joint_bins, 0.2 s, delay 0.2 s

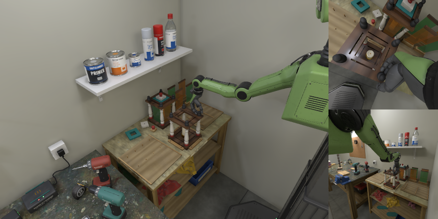R joints 46 2 47 -92 16, 599 -176 235, -55 16 -82, 78 -26 -58, 38, tips 15 20 124, 24 73 126, 7 72 125, -10 41 65. Torso joints 899. Base. Camera 141 854 1067, 48 -66 -58, -83 -56 -5

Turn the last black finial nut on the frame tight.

128 123 128 127 45 100 128 128 128 128 128 128 128 128 128 128 128 128 128 128 128 128
